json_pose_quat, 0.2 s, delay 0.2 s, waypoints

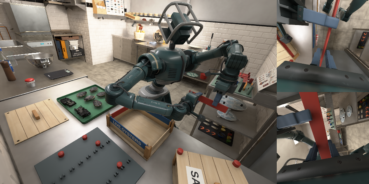R 365 -95 195, -13 99 0, -1 0 -100, 35. L 451 -85 211, 0 1 -100, -14 99 1, 18. Base. Camera 636 -716 543, -69 52 -51, 56 82 8
{"right": {"position": [0.365, -0.095, 0.195], "rotation": [0.707, -0.704, -0.044, 0.048], "gripper": 0.035}, "left": {"position": [0.451, -0.085, 0.211], "rotation": [0.000, -0.071, 0.997, 0.003], "gripper": 0.018}, "base": [0.000, 0.000, 0.000]}

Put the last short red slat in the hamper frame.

{"right": {"rotation": [0.704, -0.708, -0.044, 0.046], "gripper": 0.000}, "left": {"position": [0.451, -0.085, 0.203]}}
